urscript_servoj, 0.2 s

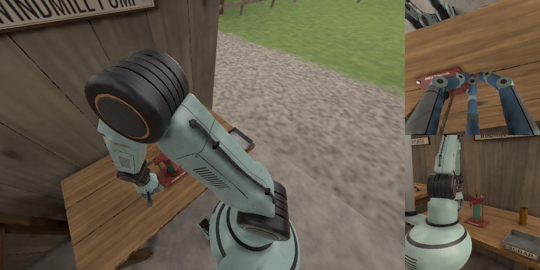R joints -33 31 123 -11 21 -2, 324 224 115, 0 0 -100, 71 70 0, 12, tips 0 -15 147, 13 7 146, -11 7 146. Torso joints 292. Base. Camera 29 162 796, 47 -39 -79, -64 -77 0
servoj([-0.5756, 0.5415, 2.1437, -0.1873, 0.3624, -0.0314])
rq_move(233)
set_thumb([0.000, -0.015, 0.147])
set_index([0.013, 0.007, 0.146])
set_middle([-0.011, 0.007, 0.146])
set_torso([0.292])
set_base([0.000, 0.000, 0.0000])

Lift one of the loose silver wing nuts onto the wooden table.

servoj([-0.5903, 0.6661, 2.1586, -0.2933, 0.2245, 0.0945])
rq_move(254)
set_thumb([0.000, -0.002, 0.141])
set_index([0.002, -0.003, 0.139])
set_middle([-0.003, 0.000, 0.141])
set_base([0.000, 0.000, 0.0001])
